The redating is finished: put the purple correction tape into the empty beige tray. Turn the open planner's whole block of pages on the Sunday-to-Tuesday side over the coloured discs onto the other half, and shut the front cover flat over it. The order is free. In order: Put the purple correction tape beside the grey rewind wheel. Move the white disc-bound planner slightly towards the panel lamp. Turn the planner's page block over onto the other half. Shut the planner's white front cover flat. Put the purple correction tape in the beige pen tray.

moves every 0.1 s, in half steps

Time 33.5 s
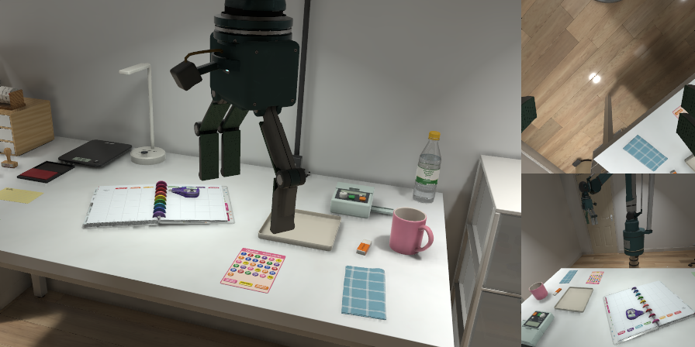C521 R498564404500600500453500588164e374418335

R500500500500500500493
R493508528500502500500
R482522570500506500487
R474530598500508500500
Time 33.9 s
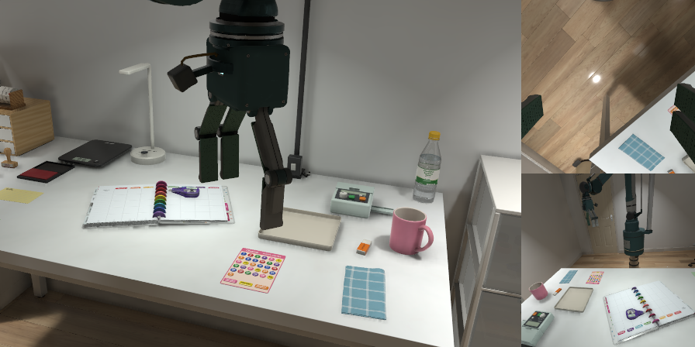C521 R496568414500600499456501590151e377418337

R471530603501508501491
R471528603501508501500
R474530603503508500493
R474530603504510502500
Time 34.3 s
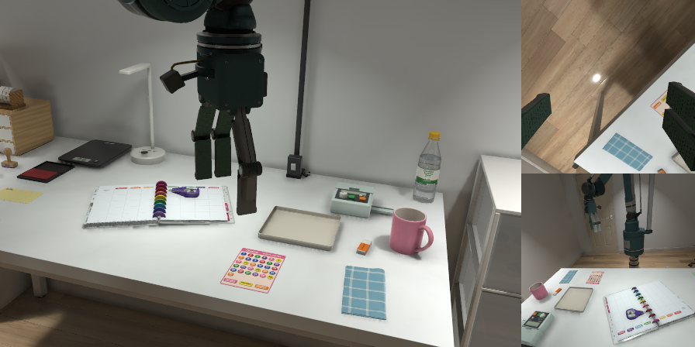C521 R490574437501600498462502593137e386419346

R474530603505510503493
R474530603505508503500
R473530602504508502493
R474530603504508502500
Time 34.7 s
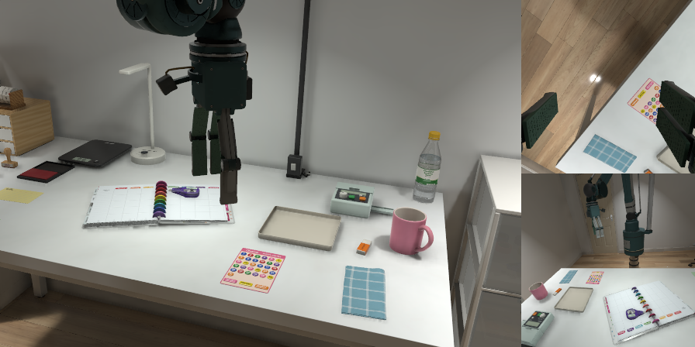C521 R484581460501600498469502595123e395422359

R473530605504508502493
R474530603504508502500
R474530603504508502493
R474530603504510502500
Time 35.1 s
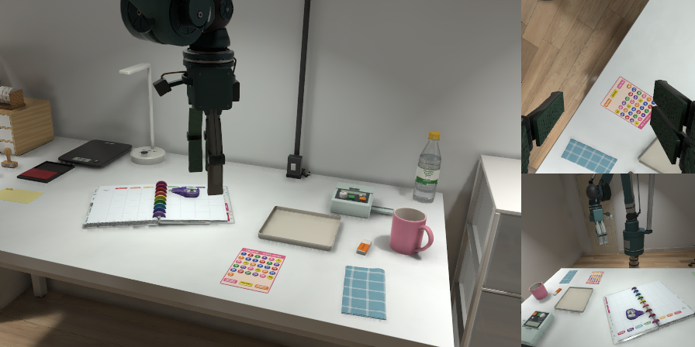C521 R479588483501600498475502597110e401426374

R474530603504510502494
R474530603504508502500
R474530603504508502493
R474530603504508502500
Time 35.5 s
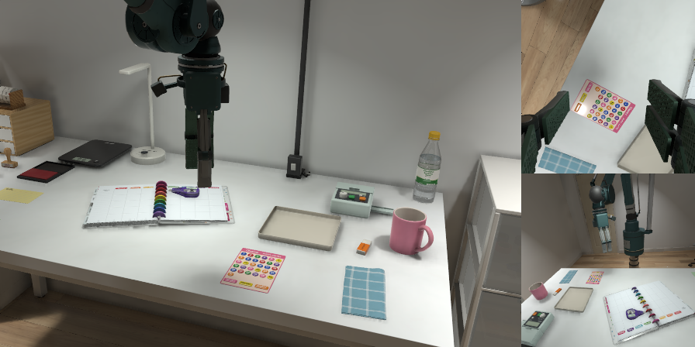C521 R473595505500600498482502598097e406433391

R474530603506508500493
R473532605506508500500
R473532602504510502495
R476532602504510502500
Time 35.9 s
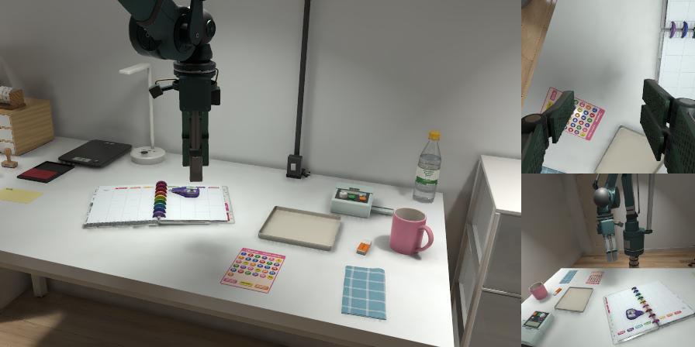C521 R467602528500600498489502599085e408442407

R474534600503508500500
R474538600503508500500
R474540600504508502500
R476542599506508500500
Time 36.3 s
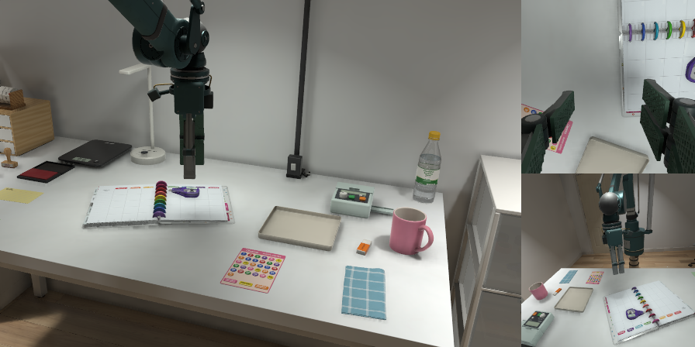C521 R462610550500600498496502600085e410453423

R476544599504506499500
R476544599503506500500
R476544599504508502500
R476546599506508500500
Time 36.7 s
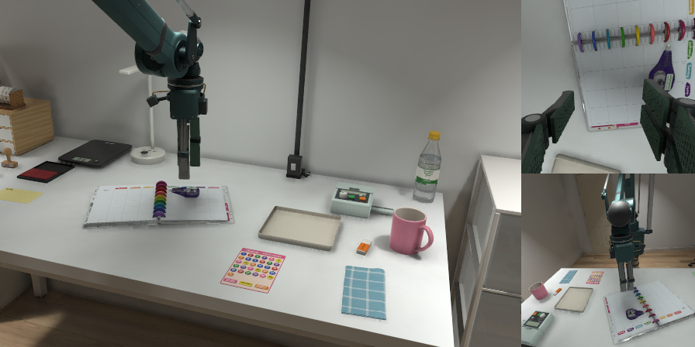C521 R456620572500600498501502600085e410468439

R477546598504508499500
R474546598504508499500
R476544599504508499500
R482532573
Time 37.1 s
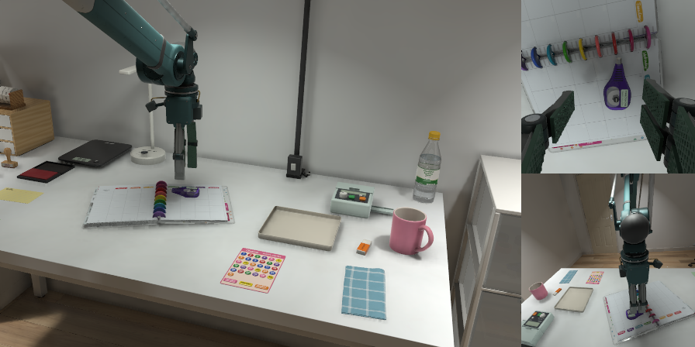C521 R451630593500600498507502600085e409486454

R493516531504502502500
R503500503
hold
hold
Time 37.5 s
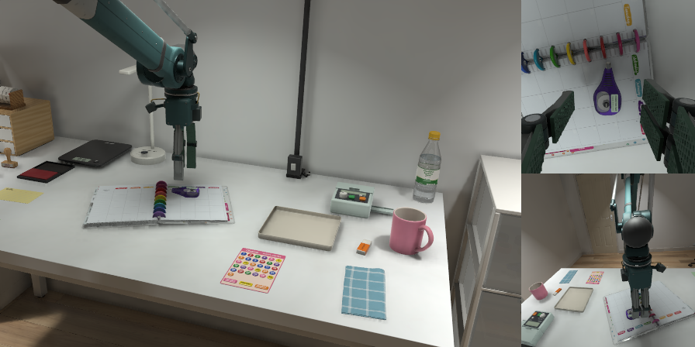C521 R451630595500600499507501600085e409490456

R501500501
hold
R501500501
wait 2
R503504500500500500490
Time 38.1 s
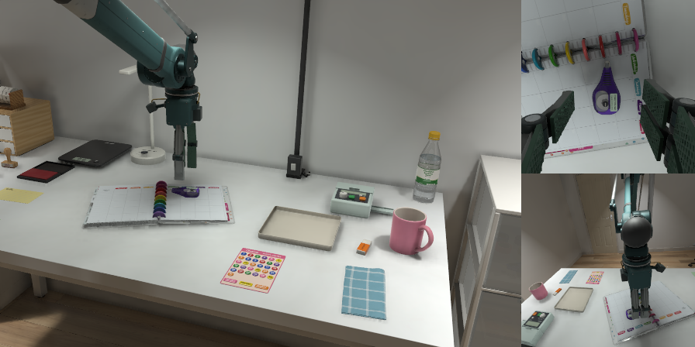C521 R451630595500600500507500600085e409490456

R517520498
R530536495500500500488
R527542495
R514540498501500499488
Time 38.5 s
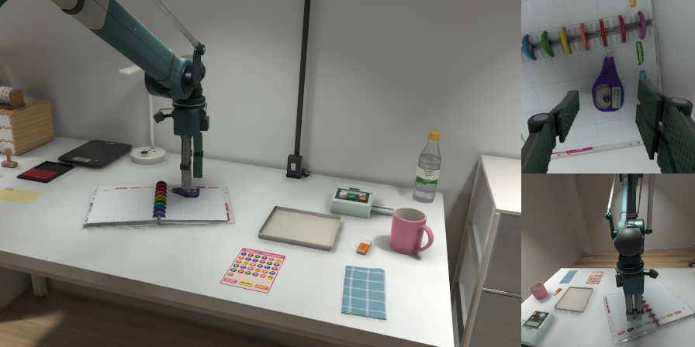C521 R456638594499600500507500600072e412493458

R506538500
R501534499
R500522500
hold
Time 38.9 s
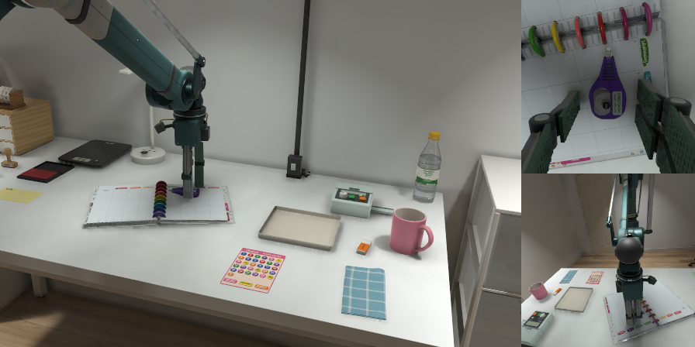C521 R456644594500600501507499600072e413496459

hold
R500500500499500501470
hold
R500500500500500500500
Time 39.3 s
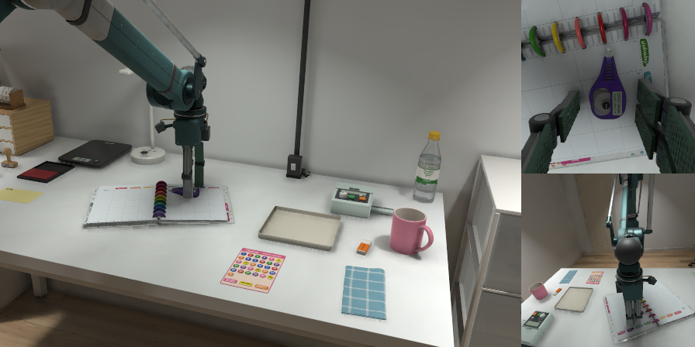C521 R456644594499600500507500600072e413497460

hold
hold
hold
hold
hold
R500500500500500500496
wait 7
R499500499
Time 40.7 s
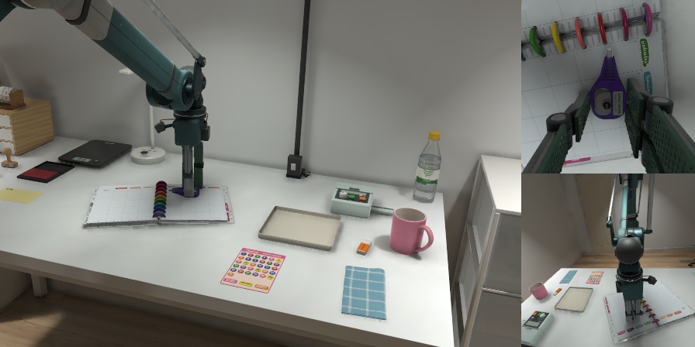C521 R456644594500600500507500600045e413497459

hold
hold
hold
R494476490500492500500
R487454477500482500500
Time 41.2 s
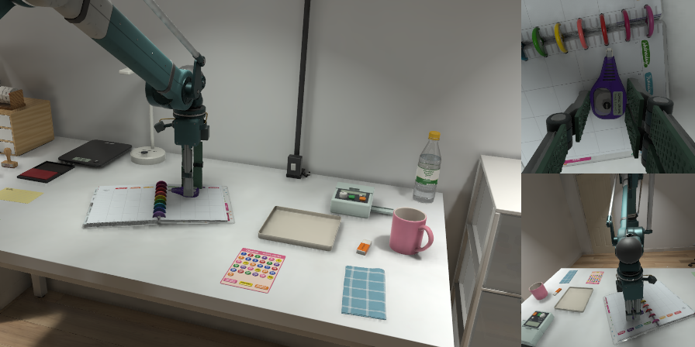C521 R456642593500600500505500600045e413495458

R483448469500476500500
R482464471500474500500
R479476468497470500500
R477486465497466500500
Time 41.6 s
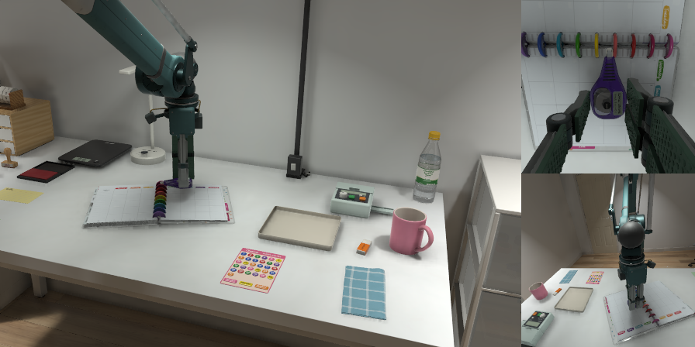C521 R452634586500600501484499599045e410484452

R474496462497464500500
R475498460499464501500
R477502459499464501500
R477500459499464501500
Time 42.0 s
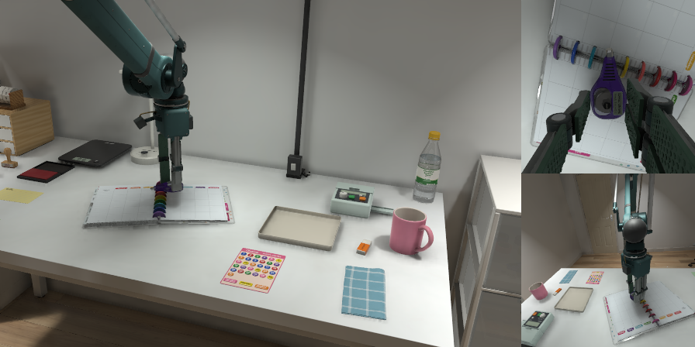C521 R446633578500600501457499590045e407476447

R475502460497464500500
R475500460497464500500
R475502460497464500500
R475500460497464500500
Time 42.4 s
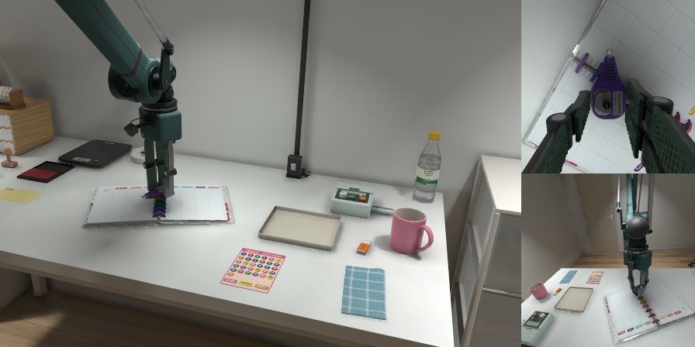C521 R440633569501600501433500575045e404470443

R475502460497464503500
R475500460497464503500
R475500460499464501500
R475500460497464500500
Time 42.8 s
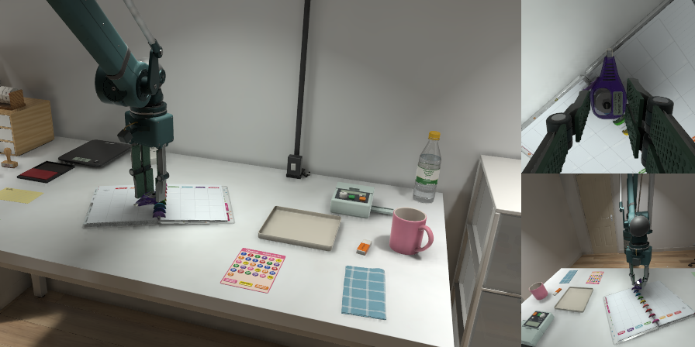C521 R434634560500600501415499553045e401464439

R475500460497464500500
R475502460497464500500
R475500460499464501500
R475500460499466501500
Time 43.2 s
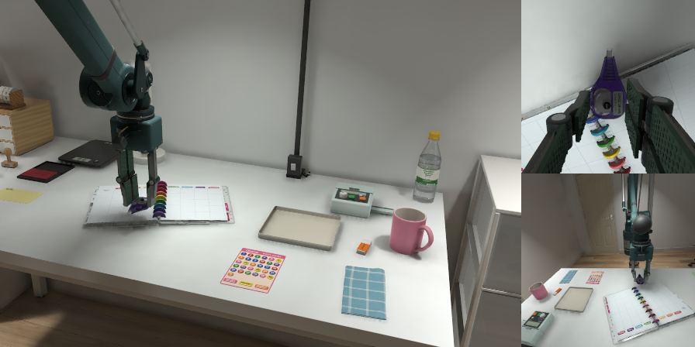C521 R429634551500600501404500527045e399459434

R477506462499466501500
R478512463497464500500
R481522469497466500500
R484532476497472500500
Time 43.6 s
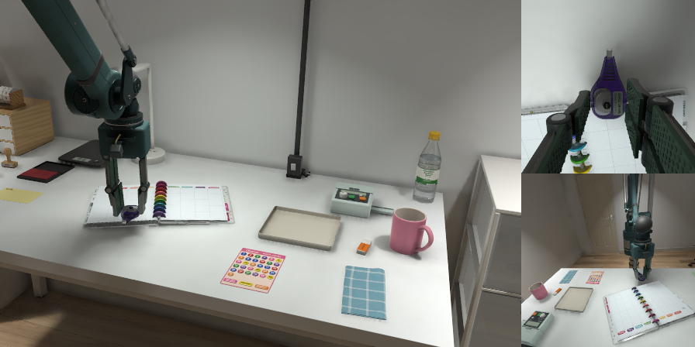C521 R424637543501600501400501500045e396457432

R490540482499476501500
R492540488499482501500
R496536493499490501500
R496528496499496501516
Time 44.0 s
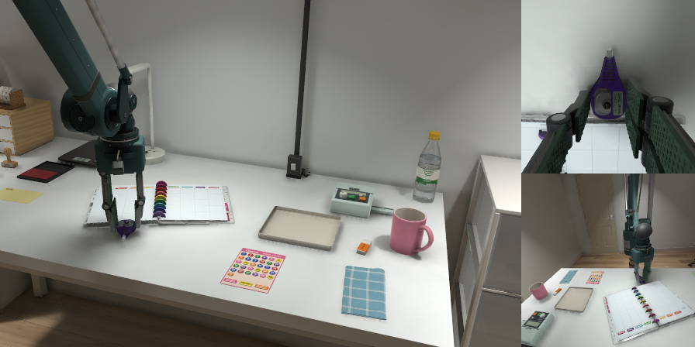C521 R422645540500600501401500486045e397460436

R499514499
hold
hold
hold
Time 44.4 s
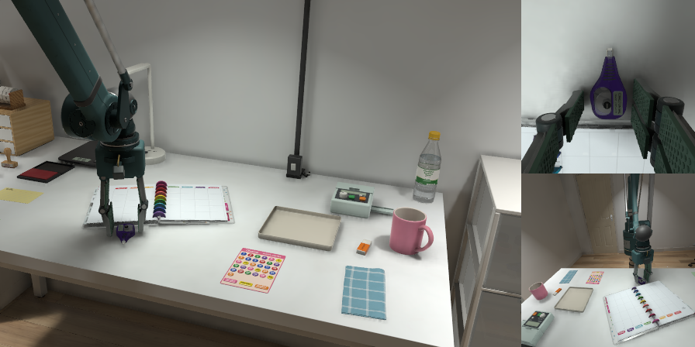C521 R422647540500600500401500485061e397461437

hold
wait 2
R501478504500502500500
R504456510500504500500
R506450516500514500500
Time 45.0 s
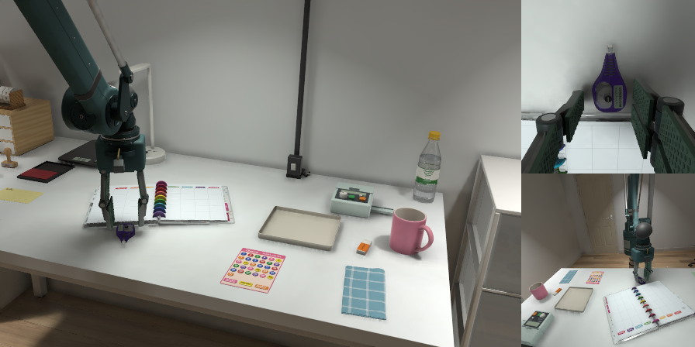C521 R422642541500600500401500487061e397459434

R507458523500524500500
R510468526500530500500
R511478530501534499500
R511490533501536499500
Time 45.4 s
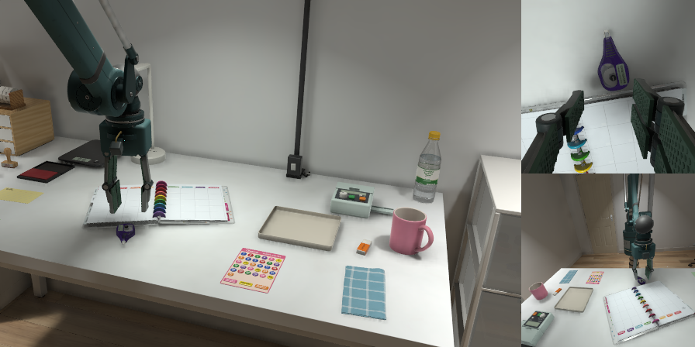C521 R424635547500600500400500509061e397458433

R511494533501534499500
R512500532501534499500
R511502530501534499500
R509504532501534501500
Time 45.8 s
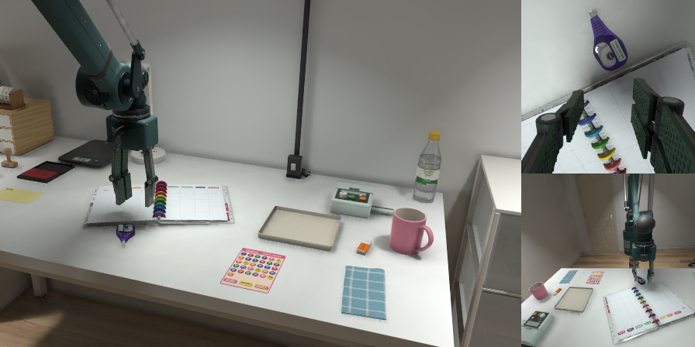C521 R427634554500600499406500535061e398461436

R509502532501536501500
R512502532501536499500
R509502532501534499500
R511502530501534499500
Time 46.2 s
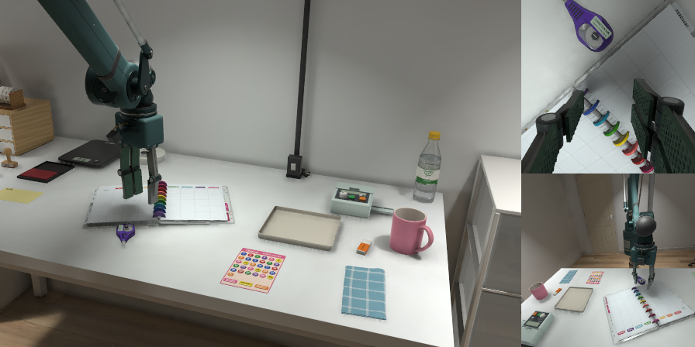C521 R429635561500600499420500560061e399465440

R511502530501534499500
R511504533503534500500
R509504532503534500500
R511502530501534499500
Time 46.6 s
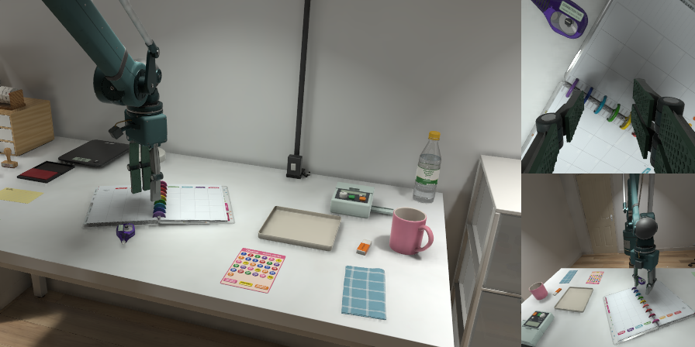C521 R432635568500600500439500579061e400470444

R511502530501534499503
R511502530503534500503
R511502530503534500503
R511504530500534500503
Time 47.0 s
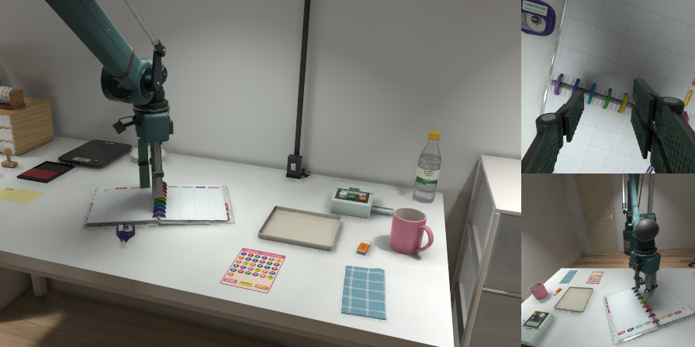C521 R434635575500600500462500592061e402474447

R510506529500534500503
R510508526501530499500
R507510523503524500500
R505508514503514500500
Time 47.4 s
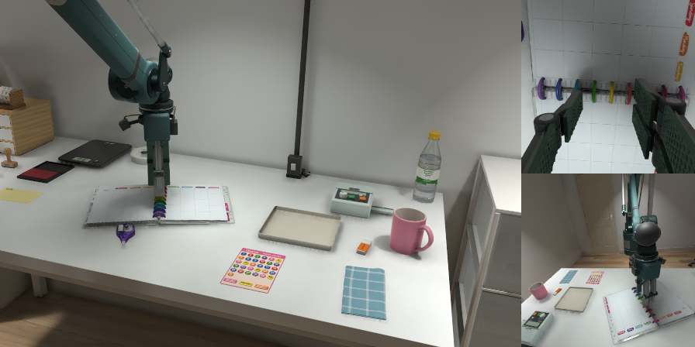C521 R436637581500600499484501599064e403479451

hold
hold
hold
hold
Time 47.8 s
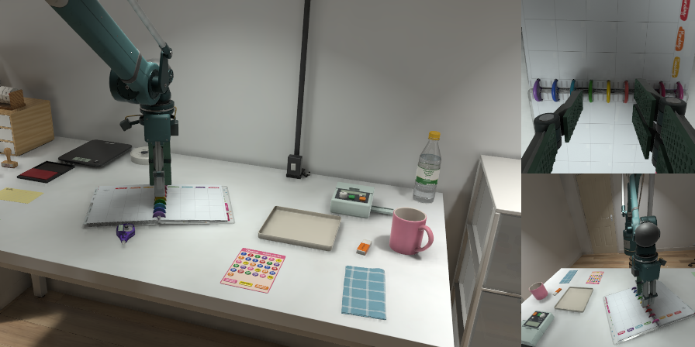C521 R437638581500600500486500599064e403479451

hold
R500502500
R497506500
R496510501
R499512501
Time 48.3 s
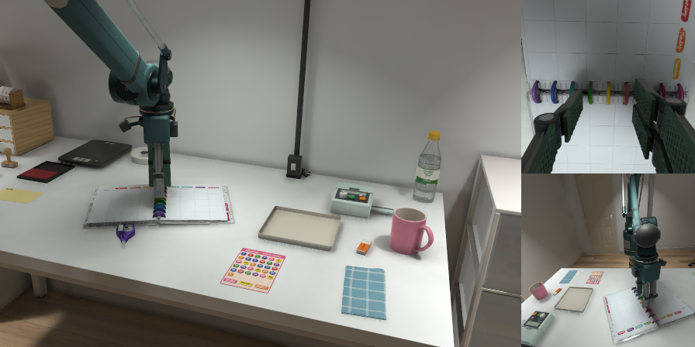C521 R436639581500600500486500599064e403480451

R500512500
R500510500
R500510500
R500512500
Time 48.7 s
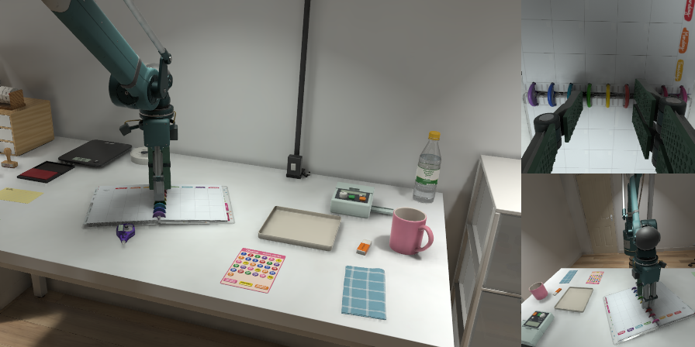C521 R436641581500600500486500599064e403481452

R500512500
R500510500
R500508500
R500508500
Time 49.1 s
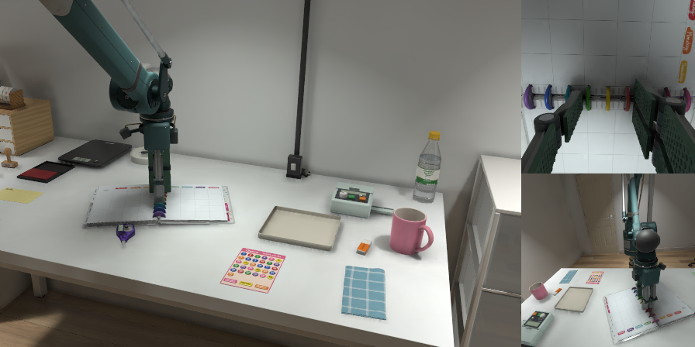C521 R436643581500600500486500599064e403482453

R500506500
R500506500
R500506500
R500506500
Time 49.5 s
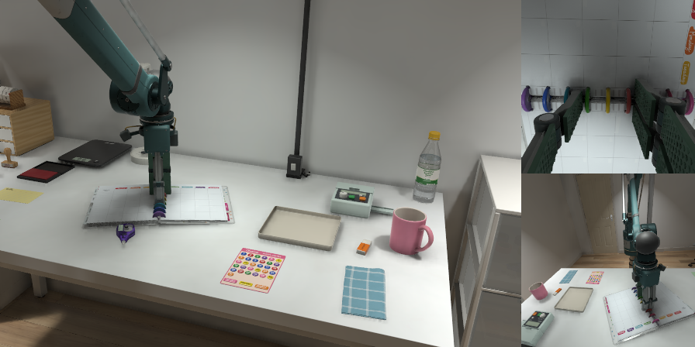C521 R436645581500600500486500599064e403483454

R500506500
R500508500500500500497
R500500500
hold
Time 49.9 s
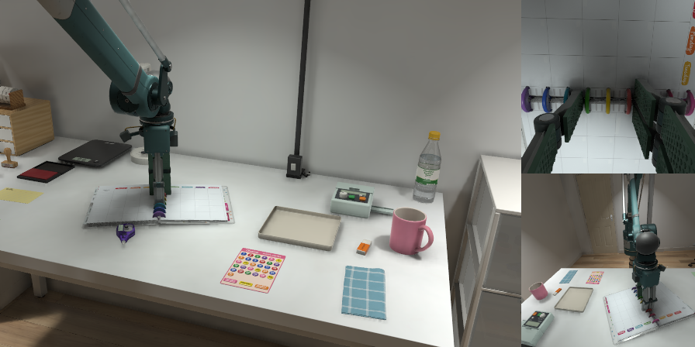C521 R436645581500600500486500599062e403483454

hold
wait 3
R500498500500500500490
R500494500500500500490
R500494500500500500484
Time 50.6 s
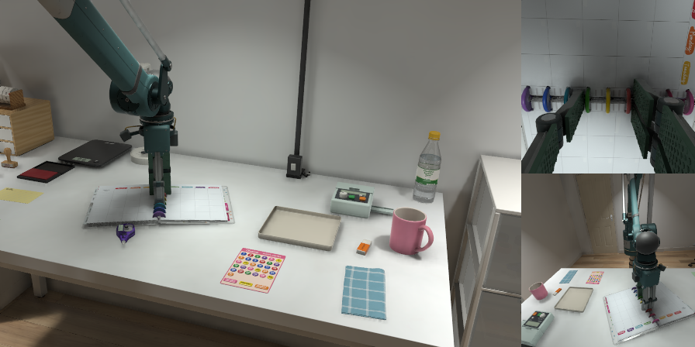C521 R436645581500600500486500599061e403483454

hold
hold
hold
R503494500498500504500
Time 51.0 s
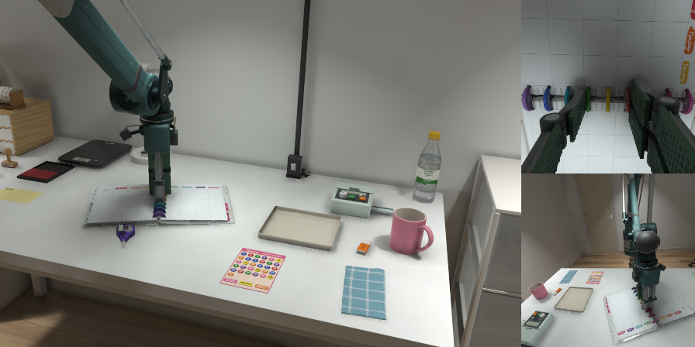C521 R436644581500600500486500599055e403483454

R504486502500500508500
R508474500498500515500
R511464501496500520500
R514460501497500521500
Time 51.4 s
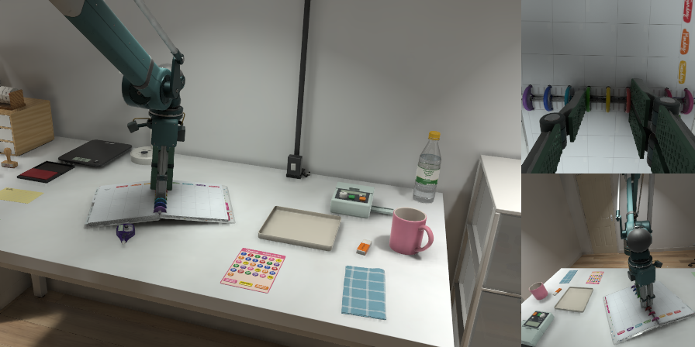C521 R438639581489599498486500599055e408484453

R516462500497502521500
R517466495498502518500
R516474488498500515500
R513484478
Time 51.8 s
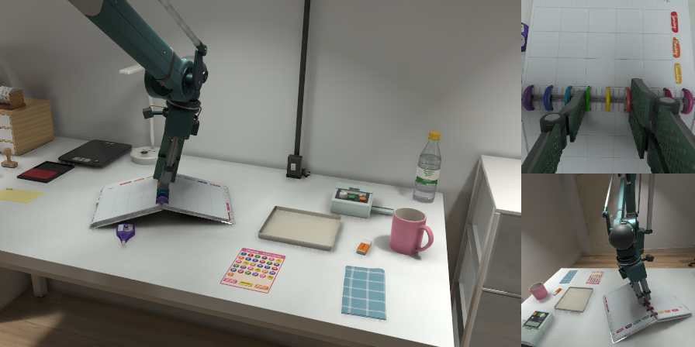C521 R441633580474597496486500599055e414485451

R507492472
R503496470500500497500
R503504470500500494500
R497516476501498489500
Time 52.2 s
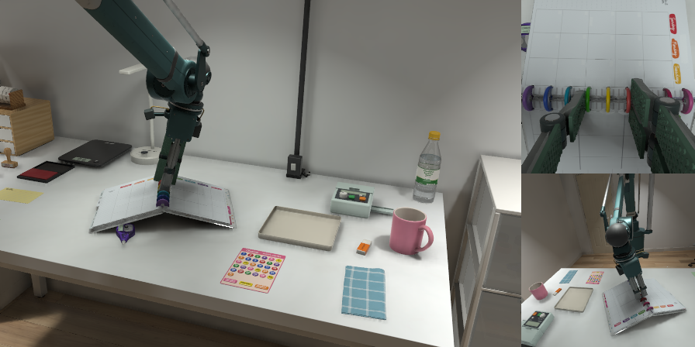C521 R442633574475597497487500599055e414480448

R492524485502498482500
R488526492503500479500
R486526496501500480500
R489528499504500483500
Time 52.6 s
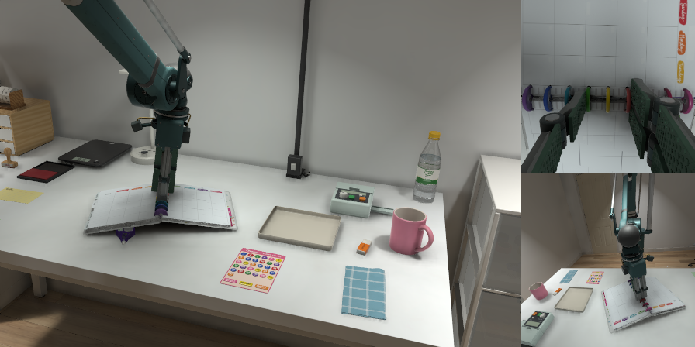C521 R440639571489599497487501599055e409477448

R490526501504498486500
R493520501503498489500
R496514501503500492500
R496508501
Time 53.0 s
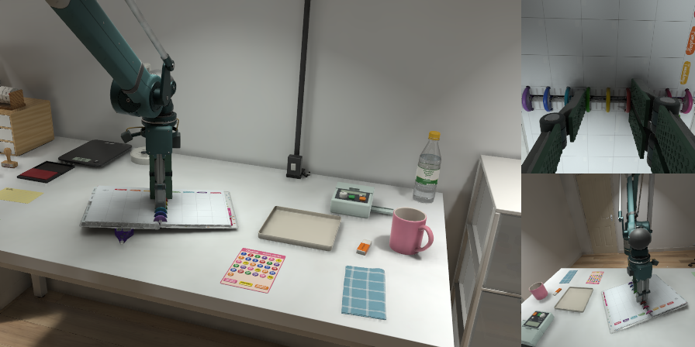C521 R439643571499600498486502599055e405478449

R496508501504502499510
R497506500503500500508
hold
hold
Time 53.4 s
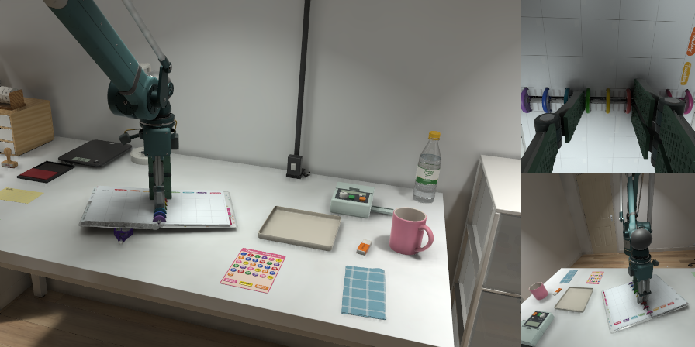C521 R438644571500600500486500599065e404477449

hold
hold
hold
hold
R499482499
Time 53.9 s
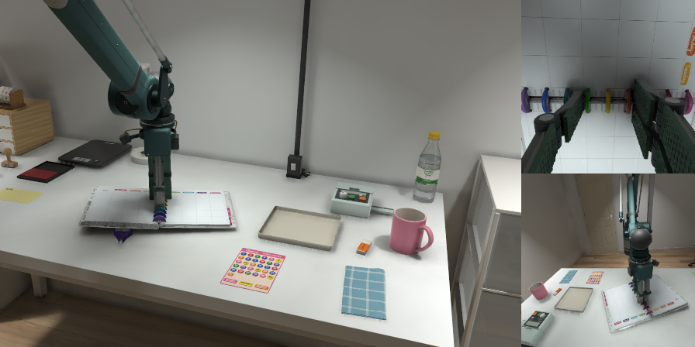C521 R438644571500600500486500599063e404477449

R495462497
R489456491499494496500
R485464486495488491500
R478470482490482485500
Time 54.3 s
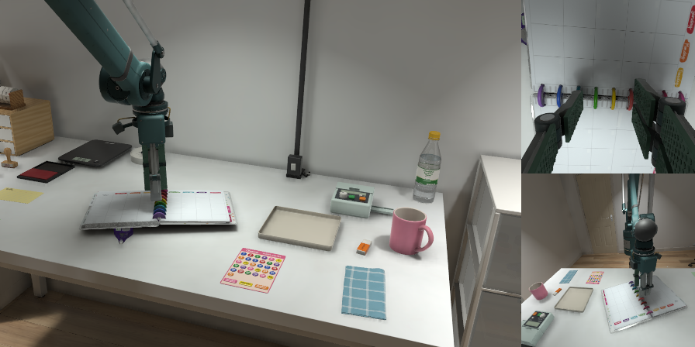C521 R435635569504600497480504598064e401472446

R474474477487476482500
R468478473486474481500
R468484473486474481500
R463490474484472479500
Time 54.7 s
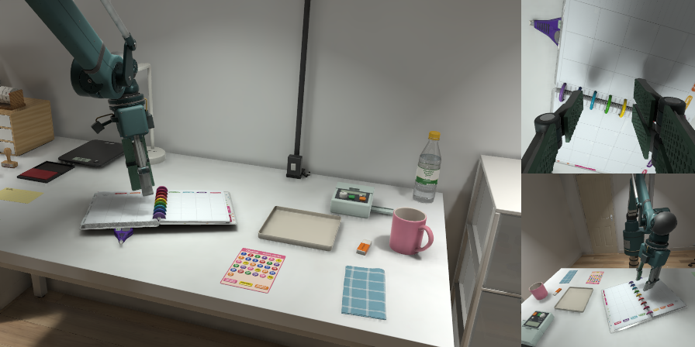C521 R428631563519598489462517591064e393468444

R462492472484472479495
R460494474486474481500
R460498474484474482491
R459502475483474481500
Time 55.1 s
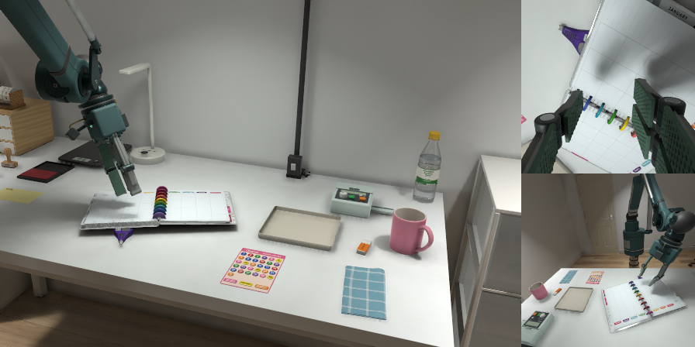C521 R420630557536592485448533579063e383466444

R457502476484474479487
R456502475486474481500
R457502476484476482496
R459504475484476482500
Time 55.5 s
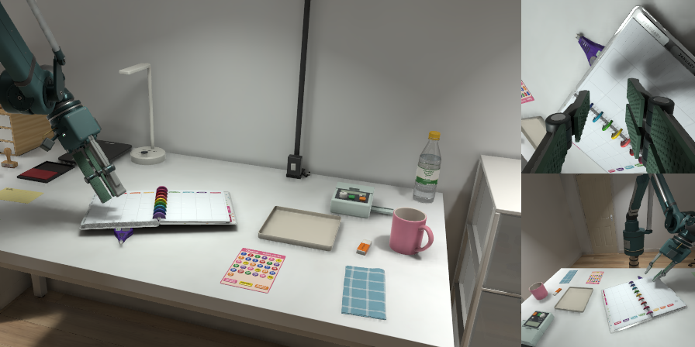C521 R410630552552584485440549563047e373467445

R459504475486474481496
R459502475486474481500
R457502476484474482496
R457502476484476482500
